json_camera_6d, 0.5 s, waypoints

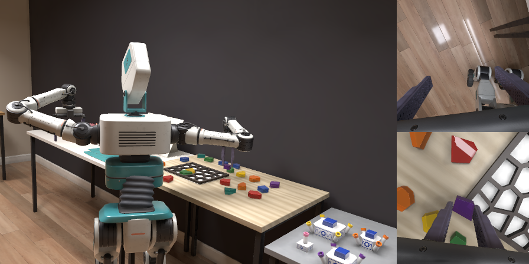R 173 191 2079, -4 98 19, -96 -9 27, 41. L -694 33 1893, -6 98 19, 87 -5 50, 128. Base. Camera 656, 5 -98 -19
{"right": {"position": [0.173, 0.191, 2.079], "rotation": [-0.285, 0.174, -0.943, -0.958, -0.094, 0.272], "gripper": 0.041}, "left": {"position": [-0.694, 0.033, 1.893], "rotation": [-0.496, -0.194, 0.846, 0.867, -0.048, 0.497], "gripper": 0.128}, "base": [0.000, 0.000, 0.000]}

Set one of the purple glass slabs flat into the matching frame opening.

{"right": {"position": [0.105, 0.211, 2.070], "rotation": [-0.562, 0.128, -0.817, -0.826, -0.147, 0.544], "gripper": 0.033}, "left": {"position": [-0.694, 0.033, 1.893], "rotation": [-0.496, -0.194, 0.846, 0.867, -0.049, 0.496], "gripper": 0.128}, "base": [0.000, 0.000, 0.000]}
